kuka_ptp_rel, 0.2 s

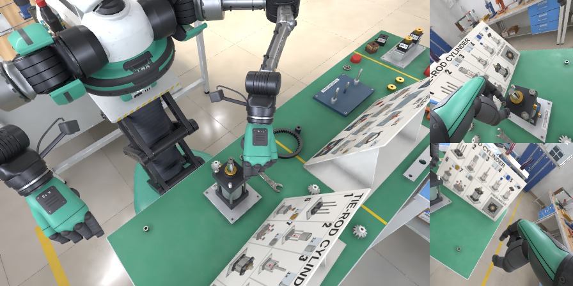R joints 123 97 -102 134 77 -71 34, 416 -320 214, -2 0 -100, 100 8 -2, 21, tips 15 21 124, 15 72 125, 6 43 74, -10 40 66, -21 39 59. L joints 102 44 -96 105 84 -49 27, 517 28 154, -9 -11 -99, -77 64 0, 9, tips 17 -29 125, 15 -61 125, 6 -45 63, -10 -41 56, -22 -42 51. Torso joints 234. Base. Camera 756 -223 733, -50 34 -80, 65 76 -8

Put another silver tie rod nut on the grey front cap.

R: PTP_REL {A1 -0.09, A2 -0.08, A3 -0.11, A4 -0.06, A5 -0.10, A6 0.11, A7 0.05}
L: PTP_REL {A1 -2.81, A2 -1.12, A3 3.14, A4 5.29, A5 -17.25, A6 -10.55, A7 29.38}
L: GRIP(9.7)
L: SET_middle({middle_x 0.0, middle_y 0.0, middle_z 1.1})
